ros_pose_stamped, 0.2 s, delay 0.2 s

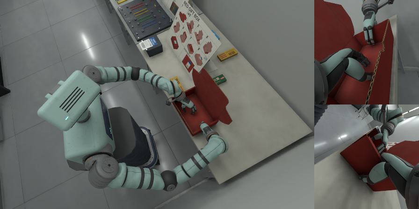R 581 -142 866, 18 19 -96, -14 98 17, 12, tips 12 26 104, 17 52 105, 3 49 104. L 534 -16 868, -4 -27 -96, -79 60 -13, 28, tips 13 -19 104, 18 -59 105, 4 -59 105. Base. Camera 350 -337 1859, 1 40 -92, 95 -29 -11
right_pose: {position: {x: 0.5805, y: -0.1420, z: 0.8656}, orientation: {x: -0.064, y: 0.989, z: 0.090, w: 0.098}}
right_gripper: {position: 0.0120}
right_thumb: {thumb_x: 0.0122, thumb_y: 0.0257, thumb_z: 0.1041}
right_index: {index_x: 0.0173, index_y: 0.0519, index_z: 0.1047}
right_middle: {middle_x: 0.0033, middle_y: 0.0486, middle_z: 0.1040}
left_pose: {position: {x: 0.5338, y: -0.0163, z: 0.8680}, orientation: {x: 0.434, y: -0.891, z: 0.113, w: 0.077}}
left_gripper: {position: 0.0277}
left_thumb: {thumb_x: 0.0126, thumb_y: -0.0187, thumb_z: 0.1042}
left_index: {index_x: 0.0176, index_y: -0.0588, index_z: 0.1052}
left_middle: {middle_x: 0.0036, middle_y: -0.0591, middle_z: 0.1049}
base: {forward: 0.0000, left: 0.0000, turn_left: 0.000}

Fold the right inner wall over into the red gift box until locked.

right_pose: {position: {x: 0.5781, y: -0.1449, z: 0.8855}, orientation: {x: -0.065, y: 0.989, z: 0.095, w: 0.098}}
right_gripper: {position: 0.0262}
right_thumb: {thumb_x: 0.0128, thumb_y: 0.0202, thumb_z: 0.1046}
right_index: {index_x: 0.0173, index_y: 0.0584, index_z: 0.1051}
right_middle: {middle_x: 0.0033, middle_y: 0.0584, middle_z: 0.1054}
left_pose: {position: {x: 0.5342, y: -0.0164, z: 0.8666}, orientation: {x: 0.433, y: -0.891, z: 0.112, w: 0.077}}
left_gripper: {position: 0.0288}
left_thumb: {thumb_x: 0.0126, thumb_y: -0.0172, thumb_z: 0.1048}
left_index: {index_x: 0.0176, index_y: -0.0589, index_z: 0.1059}
left_middle: {middle_x: 0.0037, middle_y: -0.0592, middle_z: 0.1049}
